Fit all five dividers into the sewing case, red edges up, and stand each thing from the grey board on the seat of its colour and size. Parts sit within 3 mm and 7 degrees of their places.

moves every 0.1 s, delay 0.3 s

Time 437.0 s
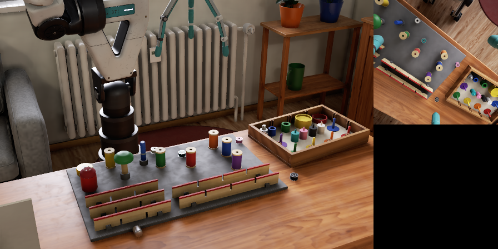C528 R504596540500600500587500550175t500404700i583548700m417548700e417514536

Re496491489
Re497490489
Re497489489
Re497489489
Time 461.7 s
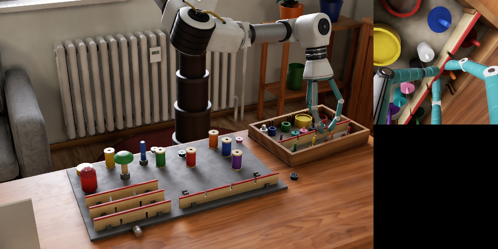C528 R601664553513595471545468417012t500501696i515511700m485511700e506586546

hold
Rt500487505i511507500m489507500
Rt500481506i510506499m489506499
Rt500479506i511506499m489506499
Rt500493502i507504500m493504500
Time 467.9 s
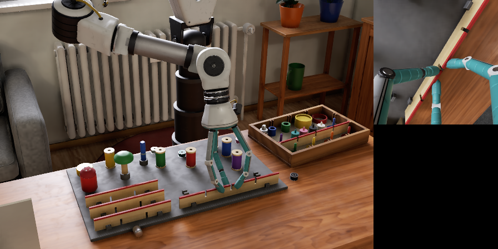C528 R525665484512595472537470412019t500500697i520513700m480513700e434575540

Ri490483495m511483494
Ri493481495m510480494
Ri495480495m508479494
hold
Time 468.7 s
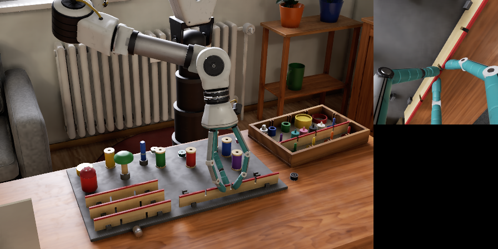C528 R525665484512595472537470412012t500501696i516510701m485510700e434575540

R507463512
R518465524
R529474539500499500500
R538484550500498500500
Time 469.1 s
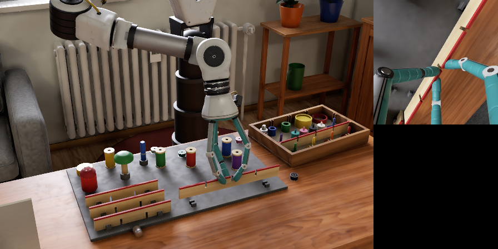C528 R525657485512595472537470412012t500500696i516510701m485510700e433572539

R541492554500498500500e524506494
R542498556501498501500e527508494
R542500556500498500500e531508494
R542500556500498500500e532509495
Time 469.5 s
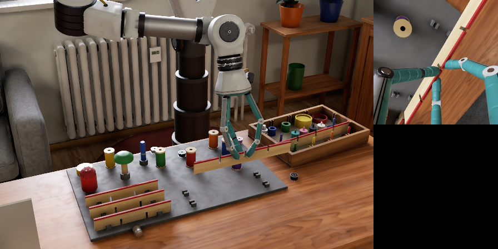C528 R535649498513595472538469413012t500500696i516510701m485510700e437570538

R542500556500498500500e534510496
R541500556501498500500e536511498
R541501556500498500500e539512500
R541500556500498500500e539510501
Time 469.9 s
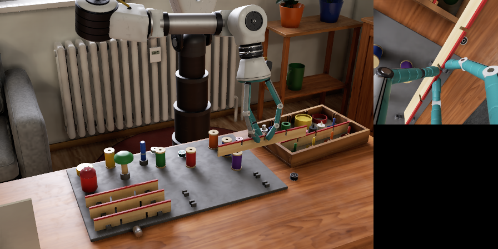C528 R550648517513595472540469413012t500500696i516510701m485510700e449572535

R542500557500498499500e542510503
R542500557500498499500e542509505
R541502556
R539505553500498500500
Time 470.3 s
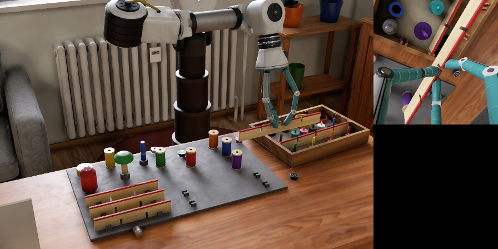C528 R565648536514595473542469414012t500500696i516510701m485510700e466576534

R535510548
R525515534
R515517522500499499500
R506514510
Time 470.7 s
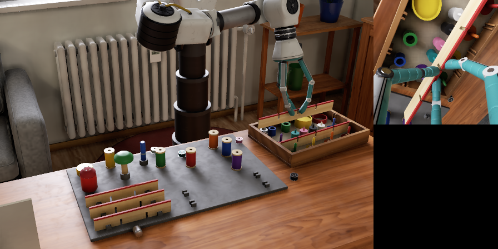C528 R580649555515595473543469415012t500500696i516510701m485510700e486580537

hold
hold
hold
hold
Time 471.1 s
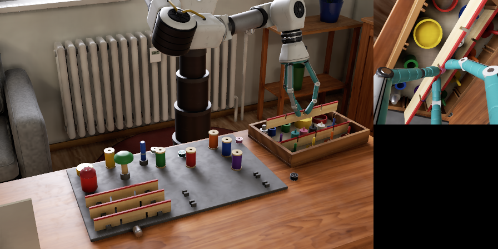C528 R585654562516595473544469416012t500500696i516510701m485510700e495585541

hold
hold
R500501501
hold
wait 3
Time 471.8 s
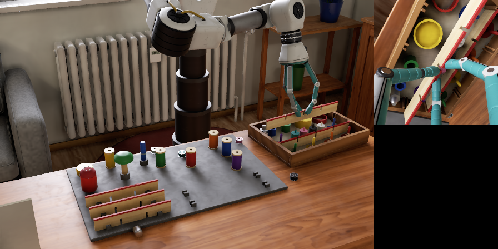C528 R585654562516595473544469416012t500500696i516510701m485510700e494585541

R500502501499500498500
R499503501498500496500
R499504502
R499505502
R501506502
R501506501
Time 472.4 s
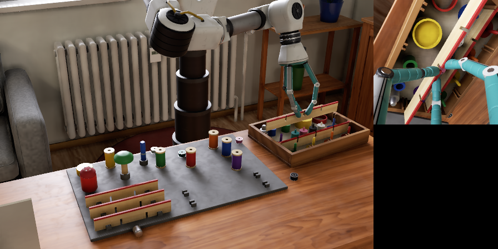C528 R585654562517595473544468416012t500500696i516510701m485510700e493586541

R500505501e489498496
R499504501
R499504501
R500505502499500501500
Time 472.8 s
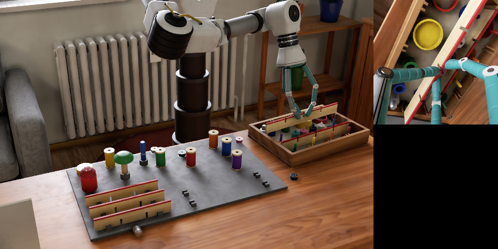C528 R585656562519594472543466416012t500500696i516510701m485510700e492587541

R501506502
R502507502
R501506502499500501500
hold
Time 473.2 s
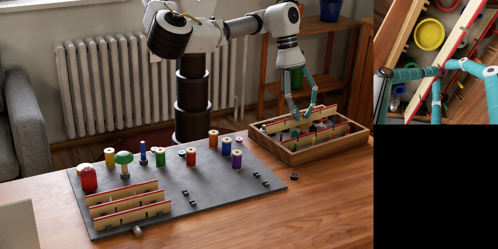C528 R584657562519594471543466416012t500500696i516510701m485510700e492587541

hold
hold
hold
R501503502
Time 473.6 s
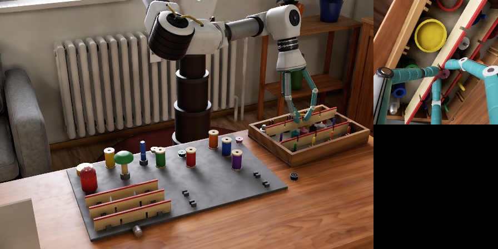C528 R585659562518594470543465417012t500500696i516510701m485510700e493588542

R501505502
R501506502
R500506501
hold
hold
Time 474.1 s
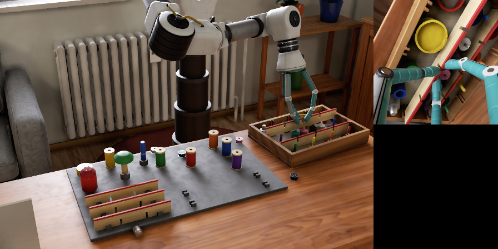C528 R585660562518594470543465417012t500500696i516510701m485510700e493588542

hold
R501501502
R501503502
R501505502
R500507502
R500507502
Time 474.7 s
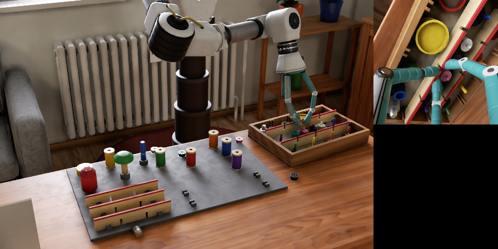C528 R585661562518594470543465417012t500500696i516510701m485510700e493589542

R500507501
R500506501
hold
hold
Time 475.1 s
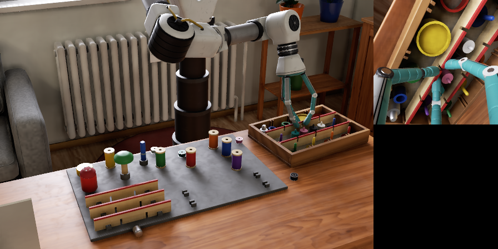C528 R585663562518594470543465417012t500500696i516510701m485510700e493590543

hold
Rt500485505i512507500m488507500
Rt500479507i511506500m489506500
Rt500479507i511506500m489506500
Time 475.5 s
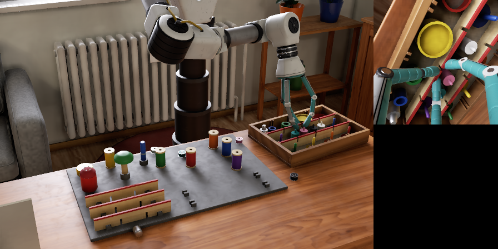C528 R585665562518594470543465417012t500500696i516510701m485510700e493590543

R501501502t500494502i507504499m493504500
Rt500508498i502501499m498501499
Rt500512497i499499499m500499499
Rt500510498
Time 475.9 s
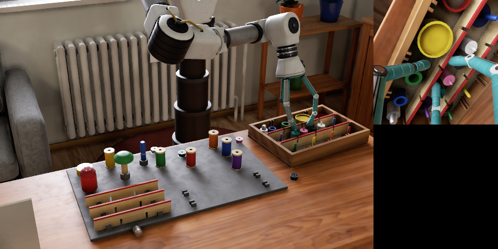C528 R584665562518594470543465417041t500480702i527516701m474516700e492590543

Rm501499500
hold
Rt500501500
hold
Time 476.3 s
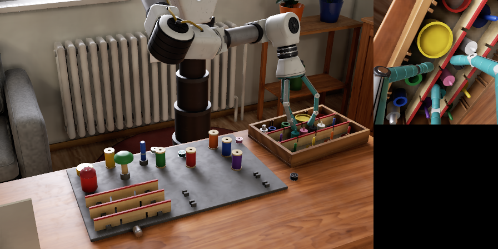C528 R585665562518594470543465417036t500491700i528516700m472516699e493591543

hold
R500491501
R499481500
R493470496501500501500e483480487
R483466490502500501500e473476483
R468470480503501502500e455477481
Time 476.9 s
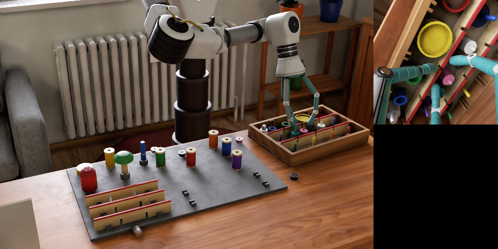C528 R585663562518594470543465417033t500493700i528516700m473516699e493590543

R455479472503501502500e439481482
R447488466503502503500e429484485
R444495464504501503500e425486490
R444498464504501503500e425486495
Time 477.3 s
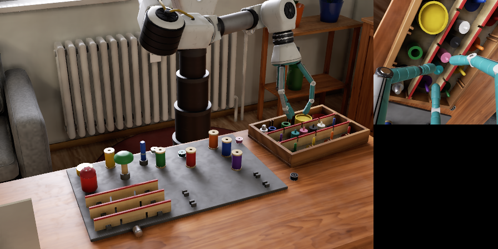C528 R577652557517595472543468416033t500493700i528516700m473516699e487583539

R444499464503501503500e425485499
R445498464503502502500e427484504
R445498464503502503500
R444498464504501503500
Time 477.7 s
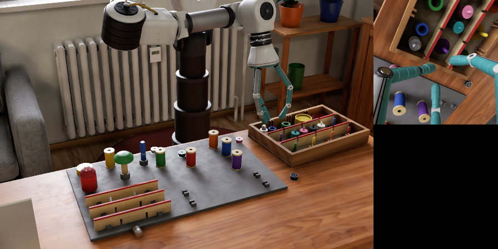C528 R557650544514596477543473414033t500493700i528516700m473516699e464578535

R444499464504501503500
R444498464503501502500
R444498464503501502500e445481519
R444498465503501502500
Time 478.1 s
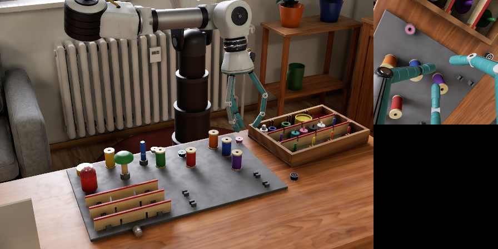C528 R536649531511597481543478412033t500493700i528516700m473516699e442573537

R444498464504502503500
R444499464504502503500
R445499464503501503500
R445498464503501502500
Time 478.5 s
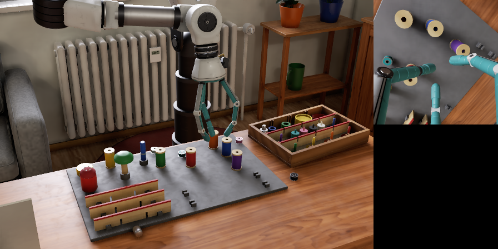C528 R519649520509598484542482411033t500493700i528516700m473516699e423567543

R444498464503501502500
R444498464504501502500
R444499464503501503500
R444499464503501503500e491494507
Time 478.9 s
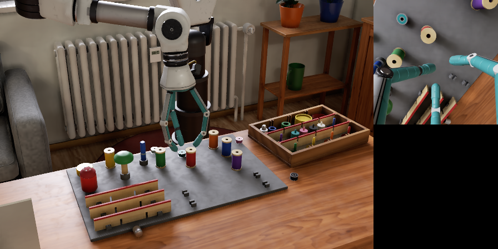C528 R498648507506599488541487410033t500493700i528516700m473516699e410563550

R444499465503502503500e495495504
R444500465503502502500e499495500
R445504465503501502500e504501496
R449511467503501502500
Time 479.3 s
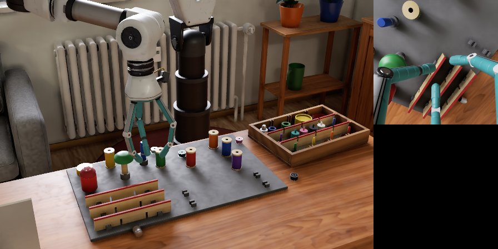C528 R475648492503600494540493409033t500493700i528516700m473516699e403560556

R455517471503501502500
R469521481502501502500
R482521490
R493515498500500501500
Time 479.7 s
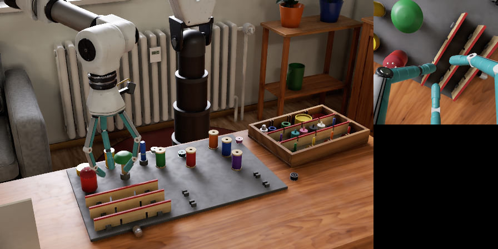C528 R458649481502600498539497408033t500493700i528516700m473516699e401558557

hold
R501502502
hold
hold
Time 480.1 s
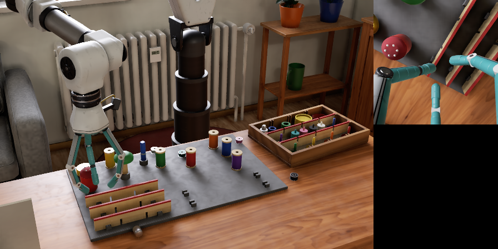C528 R449656475500600500538500408033t500493700i528516700m473516699e403560556

R501502502t500490500i497499500m502499500
R502504502i492496500m507496500
R502507502i489494500m510494500
R502507501i490494500m510494500
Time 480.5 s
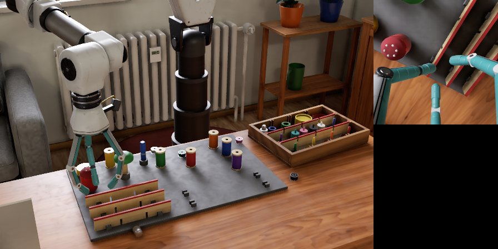C528 R449657475500600500538500408034t500493700i528516700m473516699e403560556

R501507501t500507497i493496497m506496497
R500507502t500500499i499499500m501499500
R500508502t500498501i500500501m500500501
R500508502
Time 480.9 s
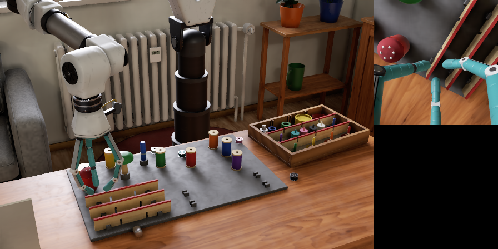C528 R449659475500600500538500408022t500484700i515509700m484509699e403561555

R501507502
R501507502
R501507503
R501507503
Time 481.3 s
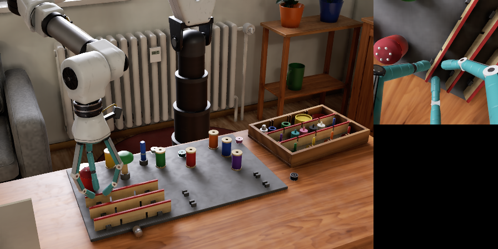C528 R449662475500600500538500408020t500484700i515509700m485509699e404562555

hold
R501502502
hold
hold
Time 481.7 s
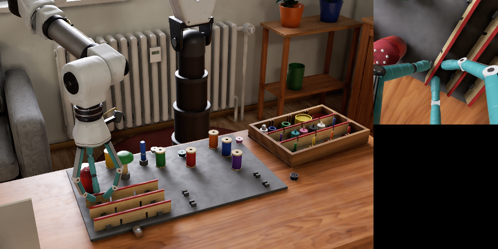C528 R449664475500600500538500408020t500484700i514508700m485508699e404563555

Rt500506500i495497500m504498500
hold
Rt500506500i495497500m504498500
Rt500506500i495497500m504498500
Rt500506499m504498500
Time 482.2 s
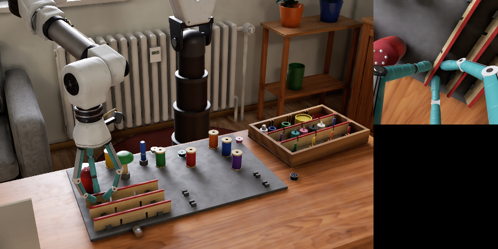C528 R449665475500600500538500408014t500488700i512507700m487507699e404563554

Rt500501499i500499499m504497500
Rm504496500
Rm505496499
Rm501498499
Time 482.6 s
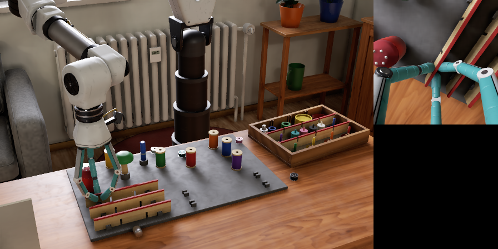C528 R449665475500600500538500408006t500492700i508506700m491506700e404563554

Rt500514495i485491494m514491493
Rt500526489i471483485m528483484
Rt500533484i464478478m537477477
R500495502t500532484m536476477
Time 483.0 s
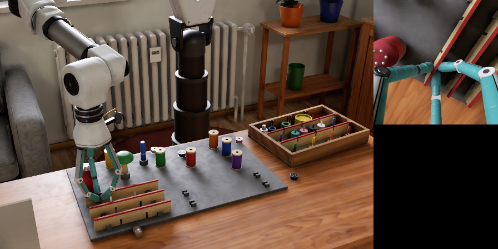C528 R449665475500600500538500408004t500491700i508505699m494504700e404563554

R500486502i465478478m536477477
R502474503500498500500t500530485
R506465505500496500500
R517463510500492500500
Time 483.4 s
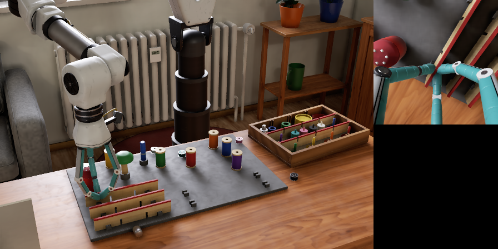C528 R449665475500600500538500408000t500494698i504504698m497504698e404563555

R533468517500488500500e509495492
R549477524500485500500e515497487
R558487528501483500500
R561495530501483499500
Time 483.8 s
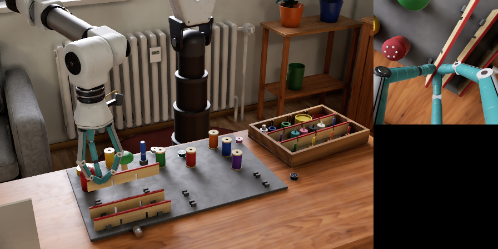C528 R452653476500600499544499410000t500494698i504504698m497505698e403560556

R561499531501483499500
R561501531500483499500
R562501531500482499500
R562501531501482499500e532507480
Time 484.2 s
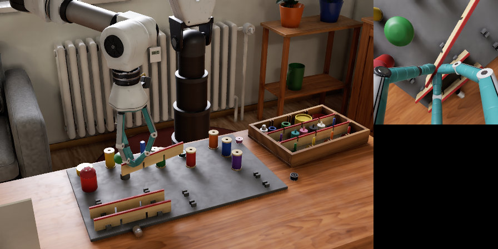C528 R472648485501600500561499421000t500494698i504504698m497505698e406559553

R562501531501483499500e534506480
R561500530501483499500e535505481
R561500530500483499500
R561501531500483499500
